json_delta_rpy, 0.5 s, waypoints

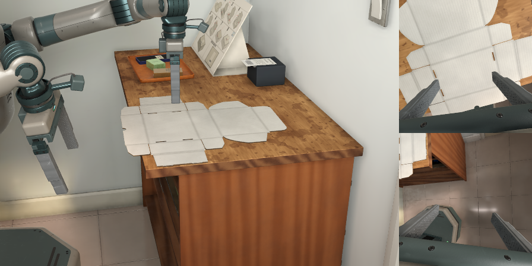R 411 -519 133, 17 26 -95, -2 -96 -27, 128. L 643 -21 115, 0 0 -100, 0 -100 0, 128. Base. Camera 658 -1578 682, 3 91 -41, 100 -4 0

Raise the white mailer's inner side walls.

{"right": {"position": {"x": 116.4, "y": 128.5, "z": -34.0}, "rotation": {"roll": 0.3, "pitch": 3.1, "yaw": 12.3}}, "left": {"position": {"x": 0.0, "y": 0.0, "z": -0.2}, "rotation": {"roll": -0.1, "pitch": 0.1, "yaw": 0.0}}}
